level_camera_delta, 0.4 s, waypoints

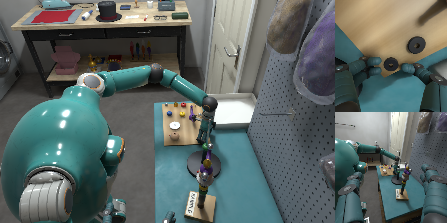R -72 523 254, 26 7 96, 96 -13 -25, 126, tips 0 -75 146, 12 74 147, -12 74 147. L 186 927 852, 0 100 -1, 54 0 84, 38, tips 0 28 129, 12 -27 130, -12 -27 130. Base. Camera 934, -1 65 76, 100 1 0

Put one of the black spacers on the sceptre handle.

R500500500 L500502501500500500488t500494500i500507500m500507500 B500500500
